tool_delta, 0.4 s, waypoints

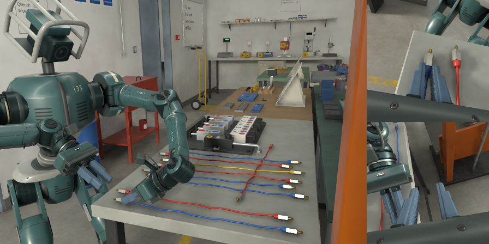R -223 354 752, 75 56 -36, -43 0 -90, 29. L -180 453 836, -78 56 30, 36 1 93, 10. Base. Camera 469, -1 26 97, 100 3 0

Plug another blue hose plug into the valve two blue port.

R527537543500500500500 L542543514500490501490 B500500500
